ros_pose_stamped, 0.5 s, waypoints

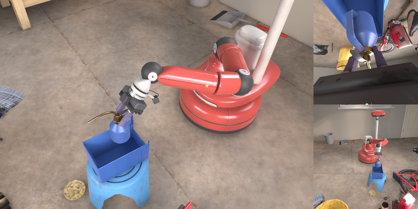R 737 47 455, 61 -12 -79, 19 98 0, 39. Camera 1078 640 1252, -46 -51 -73, -77 64 3
pose: {position: {x: 0.7367, y: 0.0472, z: 0.4546}, orientation: {x: 0.089, y: 0.941, z: -0.032, w: 0.325}}
gripper: {position: 0.0391}

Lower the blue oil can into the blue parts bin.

pose: {position: {x: 0.7393, y: 0.0456, z: 0.3754}, orientation: {x: 0.091, y: 0.941, z: -0.033, w: 0.325}}
gripper: {position: 0.0293}
